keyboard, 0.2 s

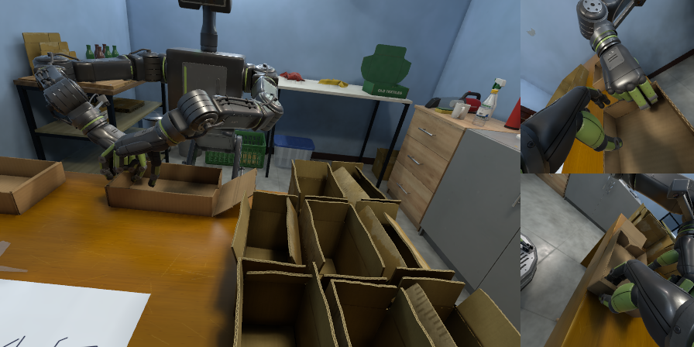R -298 358 611, 6 100 -2, 100 -6 -3, 4, tips 16 38 124, 23 58 124, 5 57 125, -10 43 53, -22 41 51. L -255 313 527, -22 97 -3, 97 23 12, 70, tips 15 -4 125, 24 -89 126, 6 -89 125, -10 -40 66, -21 -39 59. Base. Camera 384, 5 46 89, 99 -11 0

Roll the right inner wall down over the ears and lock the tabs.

R> x4 L> f2
